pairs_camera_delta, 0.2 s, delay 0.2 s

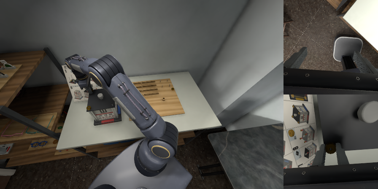R -349 -29 732, -1 62 79, 19 78 -60, 23. L -548 234 358, 0 62 79, 74 -53 41, 110. Base. Head -42 52. Camera 1601, 0 -62 -79

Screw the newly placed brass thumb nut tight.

R: position x=+2 y=+0 z=+1 rotation rx=-0.1 ry=+10.8 rz=+13.2 grip=-9 | L: rotation rx=+0.0 ry=-0.1 rz=+0.0 | base forward=+0 left=+0 turn_left=+0.0
